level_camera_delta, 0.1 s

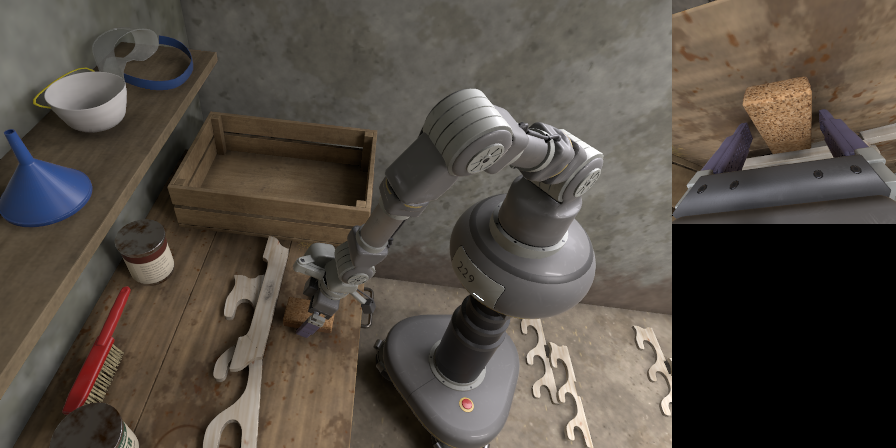R -16 868 535, -39 92 6, -15 0 -99, 94. Camera 1690, 4 73 68, 100 -5 0

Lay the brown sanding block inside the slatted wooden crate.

R500500500500500500460
